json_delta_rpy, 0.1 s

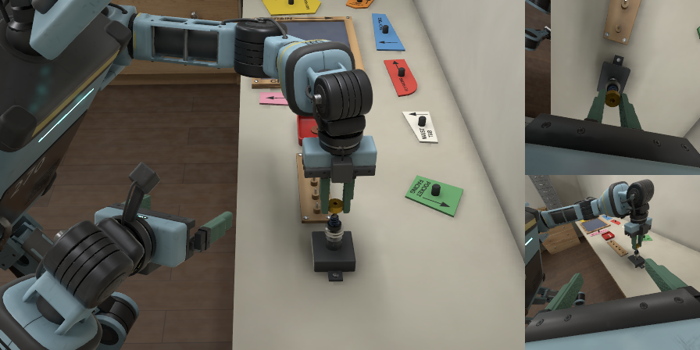R 465 -195 270, 9 93 -36, 100 -7 6, 110. L 610 74 116, -1 0 -100, 93 37 -1, 24. Base. Camera 810 -883 884, -26 77 -59, 95 32 -1

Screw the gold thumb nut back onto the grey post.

{"left": {"position": {"x": 0.0, "y": -0.1, "z": -0.9}, "grip": 0.00}}
